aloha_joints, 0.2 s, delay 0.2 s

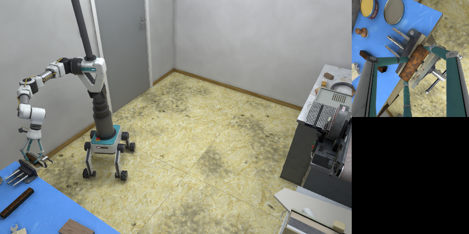R joints 102 17 -91 48 -113 78 61, 860 -155 180, 43 -24 -87, -76 42 -49, 44, tips 0 -10 192, 37 5 196, -37 5 196. Torso joints 247. Base. Camera 1967 804 1384, -80 -6 -60, -7 100 1
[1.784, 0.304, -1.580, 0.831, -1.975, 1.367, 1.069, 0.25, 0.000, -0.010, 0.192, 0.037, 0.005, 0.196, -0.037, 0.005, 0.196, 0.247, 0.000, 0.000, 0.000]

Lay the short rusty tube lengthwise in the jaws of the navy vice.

[1.770, 0.306, -1.585, 0.836, -1.981, 1.354, 1.078, 0.17, 0.000, -0.010, 0.192, -0.005, -0.002, 0.187, 0.005, -0.002, 0.187, 0.247, 0.000, 0.000, 0.000]
